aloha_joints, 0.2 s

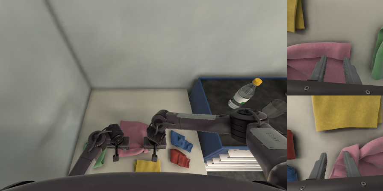R joints 49 22 -99 85 -63 -31 149, 319 -56 855, -7 0 -100, 1 100 0, 33. L joints -13 8 -15 94 -40 -81 55, 321 128 853, -7 0 -100, 1 100 0, 33. Torso joints 941. Base. Head 0 54. Camera 128 0 1642, 58 0 -81, 0 -100 0
[-0.220, 0.140, -0.259, 1.641, -0.702, -1.421, 0.968, 0.30, 0.864, 0.383, -1.725, 1.484, -1.094, -0.549, 2.594, 0.30, 0.941, 0.000, 0.000, 0.000, 0.000, 0.950]

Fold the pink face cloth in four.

[-0.255, 0.084, -0.190, 1.745, -0.751, -1.504, 0.946, 0.30, 0.911, 0.424, -1.708, 1.594, -1.161, -0.562, 2.680, 0.30, 0.941, 0.000, 0.000, 0.000, 0.000, 0.949]
